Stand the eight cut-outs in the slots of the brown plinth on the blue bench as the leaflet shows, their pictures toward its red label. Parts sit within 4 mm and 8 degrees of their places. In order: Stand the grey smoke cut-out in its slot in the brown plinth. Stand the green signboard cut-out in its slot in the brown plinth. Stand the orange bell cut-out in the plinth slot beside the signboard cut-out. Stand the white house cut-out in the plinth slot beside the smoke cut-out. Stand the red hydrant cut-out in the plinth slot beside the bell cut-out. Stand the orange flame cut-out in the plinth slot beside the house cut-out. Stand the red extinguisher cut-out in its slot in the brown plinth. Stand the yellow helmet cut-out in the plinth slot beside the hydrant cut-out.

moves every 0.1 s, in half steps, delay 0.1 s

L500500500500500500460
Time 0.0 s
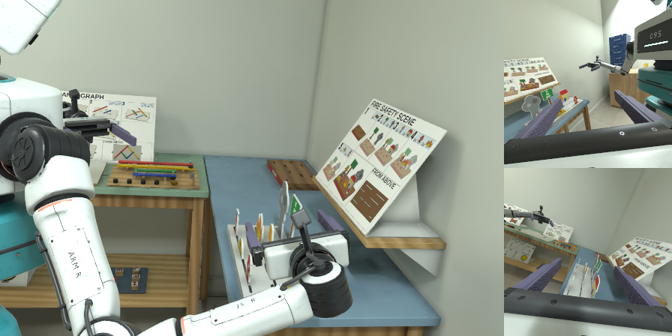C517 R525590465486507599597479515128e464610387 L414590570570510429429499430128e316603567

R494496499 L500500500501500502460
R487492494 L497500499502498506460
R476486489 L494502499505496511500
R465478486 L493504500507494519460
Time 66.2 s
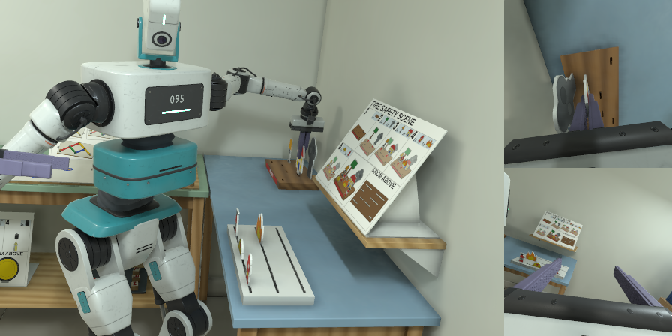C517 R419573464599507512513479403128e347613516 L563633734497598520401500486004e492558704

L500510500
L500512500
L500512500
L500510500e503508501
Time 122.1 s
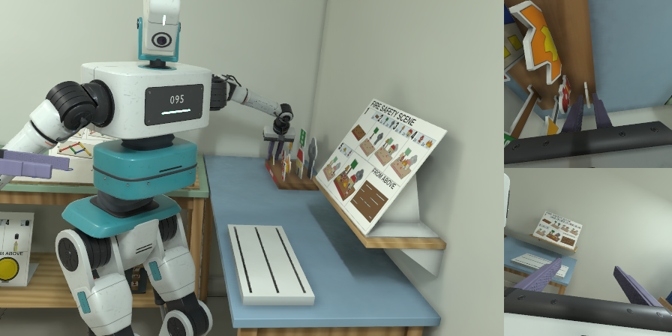C517 R419573464599507512513479403128e347613516 L537648773492587550401500485022e479565706

L500476500
L500458500e492488503
L498440501e484482501
L500424500e484470501
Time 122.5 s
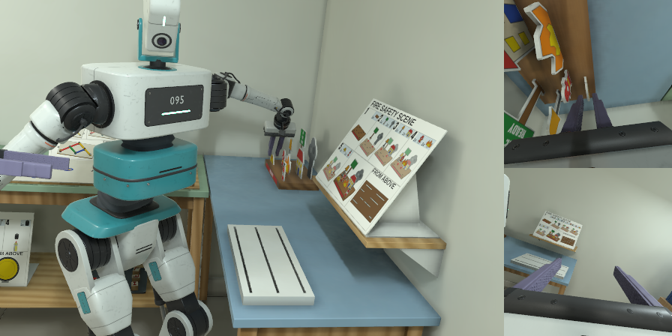C517 R419573464599507512513479403128e347613516 L537641773493587549401500485022e478563706

Re500498500 L498416497500500500540e486464500
L491416482500500500540e477466501
L486418466500500500540e466464498
L477430448501500502540e455470496
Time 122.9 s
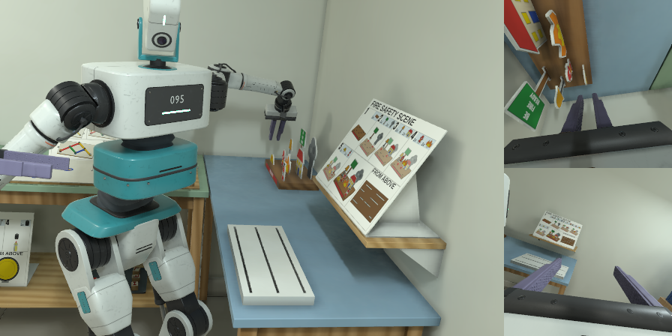C517 R419573464599507512513479403128e347613516 L536622771493587550401500485023e474556706

L470444434501500502540
L463456424498500501527
L464464421
L470474434e459492491
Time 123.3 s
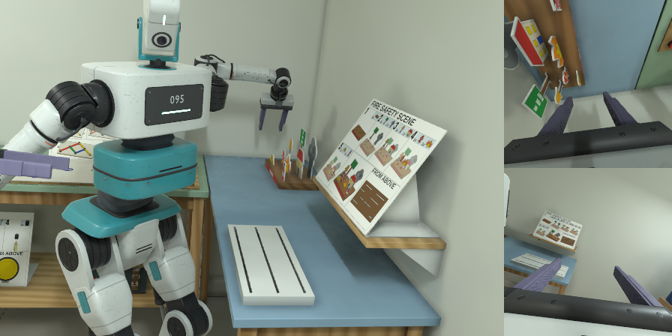C517 R419573464599507512513479403128e347613516 L529610756493586550401500486081e462549705

L476482447e470536498
L483488461e485570502
Re501502497 L490492473e497572502
L493496485e506546501
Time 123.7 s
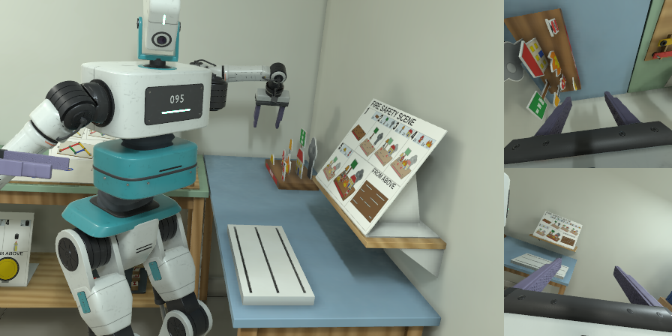C517 R419573464599507512513479403128e347613516 L524606745493587550401500486080e455555704

hold
hold
hold
hold
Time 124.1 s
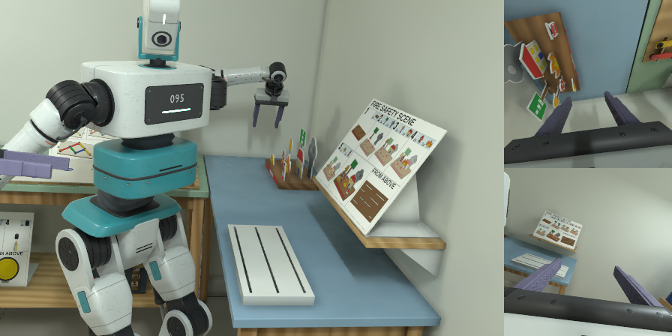C517 R419573464599507512513479403128e348613516 L524605744492587549401500486080e455561704

hold
hold
hold
hold
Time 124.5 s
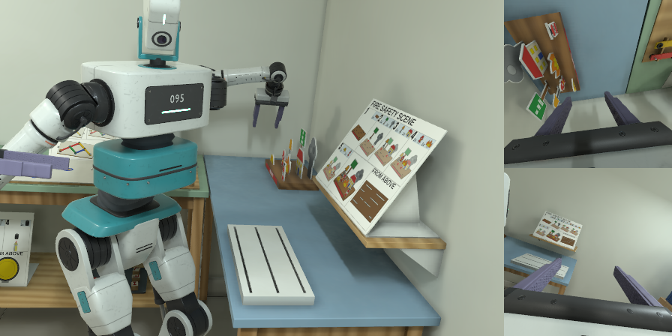C517 R419573464599507512513479403128e348613516 L524605744492587549401499486080e455561704

hold
hold
hold
hold
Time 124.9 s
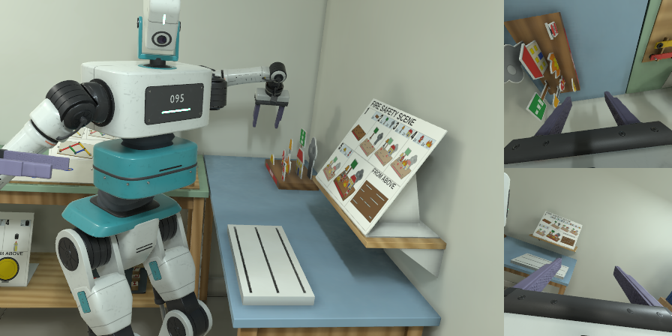C517 R419573464599507512513479403128e348613516 L524605744492587549401499486080e455561704

done
